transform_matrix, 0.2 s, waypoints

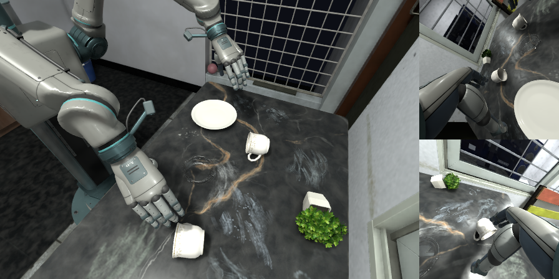R 682 -56 141, 4 23 -97, 93 -37 -5, 93, tips 15 -10 122, 21 103 119, 4 105 123, -13 105 119, -28 101 98. L 589 369 182, 18 17 -97, -85 52 -7, 93, tips 15 10 122, 21 -103 119, 4 -105 123, -13 -106 119, -28 -102 98. Camera 875 -177 546, -37 56 -74, 83 56 1
right matrix: 0.367 0.929 0.043 0.682 0.901 -0.366 0.232 -0.056 0.231 -0.046 -0.972 0.141; gripper: 0.093; thumb: 0.015 -0.010 0.122; index: 0.021 0.103 0.119; middle: 0.004 0.105 0.123; ring: -0.013 0.105 0.119; little: -0.028 0.101 0.098
left matrix: -0.496 -0.849 0.182 0.589 -0.836 0.523 0.165 0.369 -0.236 -0.070 -0.969 0.182; gripper: 0.093; thumb: 0.015 0.010 0.122; index: 0.021 -0.103 0.119; middle: 0.004 -0.105 0.123; ring: -0.013 -0.106 0.119; little: -0.028 -0.102 0.098

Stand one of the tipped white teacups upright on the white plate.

right matrix: 0.561 0.818 0.128 0.707 0.771 -0.572 0.279 -0.074 0.301 -0.058 -0.952 0.131
left matrix: -0.679 -0.676 0.286 0.627 -0.669 0.730 0.140 0.368 -0.303 -0.096 -0.948 0.178
